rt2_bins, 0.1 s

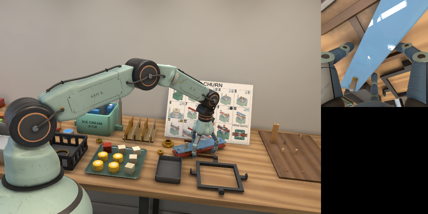R 333 -580 26, 0 1 -100, -91 -41 0, 101, tips 0 -58 146, 49 28 146, -53 30 146. Base. Camera -735 -312 679, 92 -6 -39, -5 -100 5

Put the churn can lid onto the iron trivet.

0 128 130 141 128 128 130 79 128 128 128 128 128 128 128 128 128 128 128 128
